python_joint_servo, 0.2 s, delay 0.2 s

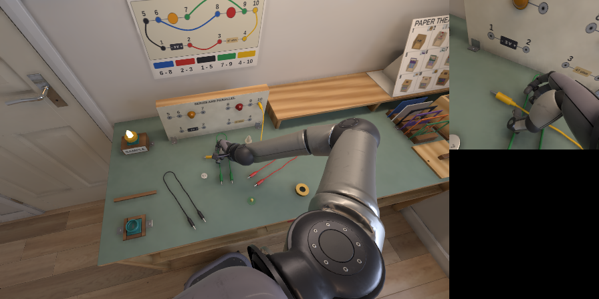R joints 76 65 61 105 5 31 -44, 504 -205 18, 22 45 -87, 90 -43 0, 19, tips 14 17 91, 14 61 92, 5 37 62, -9 34 55. Torso joints 826. Base. Head -28 56. Camera 113 -36 687, 49 -26 -83, -47 -88 0
arm.servo_j([1.327, 1.132, 1.068, 1.832, 0.080, 0.544, -0.763])
arm.gripper.move(0.019)
arm.move_thumb(0.014, 0.017, 0.091)
arm.move_index(0.014, 0.061, 0.092)
arm.move_middle(0.005, 0.037, 0.062)
arm.move_ring(-0.009, 0.034, 0.055)
torso.move(0.826)
base.move(0.000, 0.000, 0.000)
head.move(-0.494, 0.976)

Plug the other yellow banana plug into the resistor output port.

arm.servo_j([1.259, 1.070, 1.091, 1.769, 0.012, 0.549, -0.690])
arm.gripper.move(0.010)
arm.move_thumb(0.014, 0.023, 0.091)
arm.move_index(0.015, 0.052, 0.092)
arm.move_ring(-0.008, 0.034, 0.055)
